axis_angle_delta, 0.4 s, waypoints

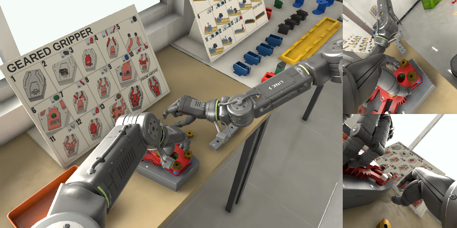R 550 -170 50, 58 24 -78, 72 28 63, 16, tips 12 20 105, 12 59 106, 5 36 62, -8 33 55, -18 33 50. L 462 -67 64, 0 -1 -100, 10 99 -1, 55, tips 14 -6 105, 20 -74 105, 6 -74 105, -8 -36 47, -18 -35 43. Base. Camera 199 316 701, 40 -56 -72, -80 -59 1

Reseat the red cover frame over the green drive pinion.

right position: 0.0 0.0 0.0; gripper: 1.5; thumb: 0.0 0.0 0.0; index: 0.0 0.0 0.0; middle: -0.1 0.0 0.0; ring: 0.0 0.0 0.0; little: 0.0 0.0 -0.1
left position: 0.1 0.0 -0.1; rotation: 0.04 0.04 -1.00 2.3; gripper: 3.6; thumb: -0.2 -1.1 -0.1; index: 0.0 0.7 0.0; middle: 0.0 0.7 0.0; ring: 0.0 0.0 0.0; little: 0.0 0.0 0.0
base: 0.0 0.0 0.0
